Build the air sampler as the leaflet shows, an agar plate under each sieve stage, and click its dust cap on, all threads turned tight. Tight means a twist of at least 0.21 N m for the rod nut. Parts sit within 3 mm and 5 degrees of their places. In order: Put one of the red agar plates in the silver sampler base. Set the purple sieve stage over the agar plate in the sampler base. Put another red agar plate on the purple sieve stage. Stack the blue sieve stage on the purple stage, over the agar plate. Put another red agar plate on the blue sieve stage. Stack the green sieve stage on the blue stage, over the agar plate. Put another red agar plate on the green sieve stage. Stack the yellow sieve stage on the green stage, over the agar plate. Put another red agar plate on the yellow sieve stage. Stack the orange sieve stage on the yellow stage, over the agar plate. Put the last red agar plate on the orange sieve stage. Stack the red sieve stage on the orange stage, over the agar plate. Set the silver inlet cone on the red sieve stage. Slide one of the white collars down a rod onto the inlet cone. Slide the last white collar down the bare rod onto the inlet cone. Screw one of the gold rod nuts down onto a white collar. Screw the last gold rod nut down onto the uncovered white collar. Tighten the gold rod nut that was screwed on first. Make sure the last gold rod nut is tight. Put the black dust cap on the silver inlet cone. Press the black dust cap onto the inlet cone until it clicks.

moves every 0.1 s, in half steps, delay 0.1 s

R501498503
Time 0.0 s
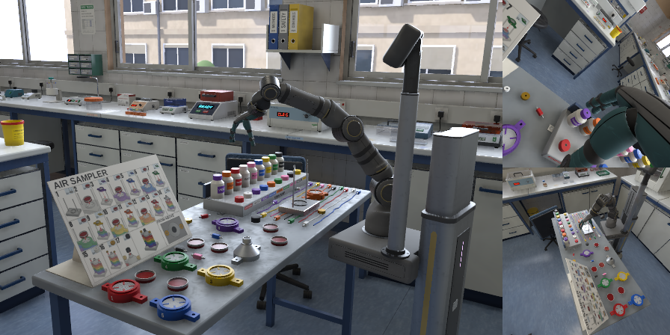C513 R493572653500600500425500566081t513490603i518589604m503590605e583560655

R512500490t500505501i500495501m500495500
R526502469
R549506441500502500500t500504501i500494501m500495500
R566514418t500505500i500495500m500495500
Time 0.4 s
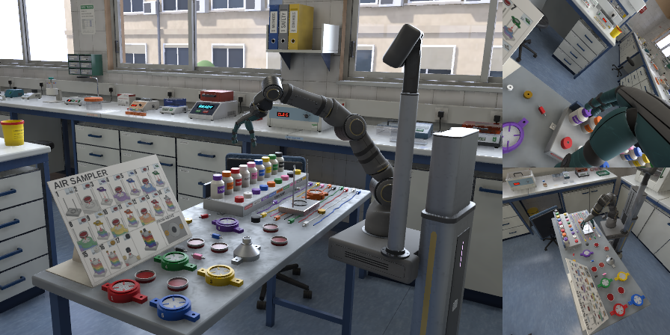C513 R495572650500600500425500566078t513494604i518584605m503585605e585558655

R577530405t500502500i500499500m500499500
R580546401498502499500t500511501i500495501m500497500
R576566406498504499500t500501500i500499500
R569582414t500509501i500494500m500496500
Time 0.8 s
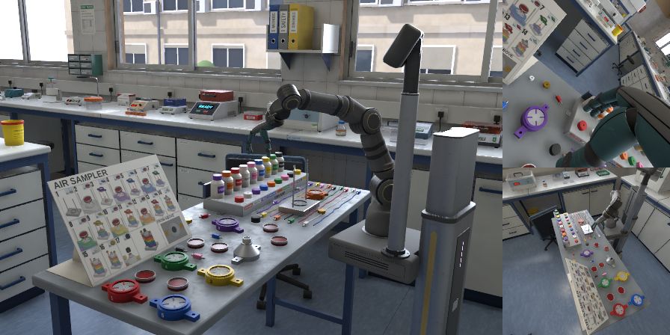C513 R510580630500600500426500567066t513501605i518579606m503581605e599552651

R559598426t500497499i500501499m500499500
R550612439500502500500
R540622453500504500500
R532630465t500498500i500502500
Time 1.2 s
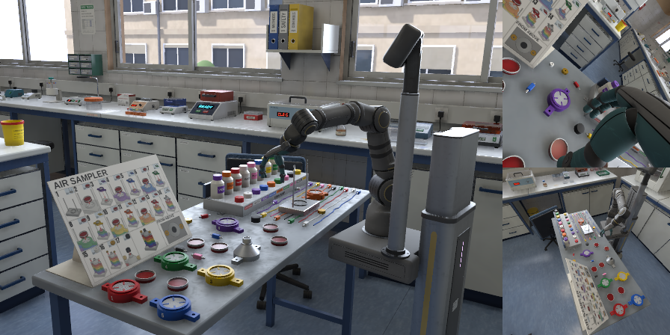C513 R520600618499600500427499569068t513499604i518579605m503580605e603550650

R522634474
R515636482499502497500
R510626491
R506606496498502499500
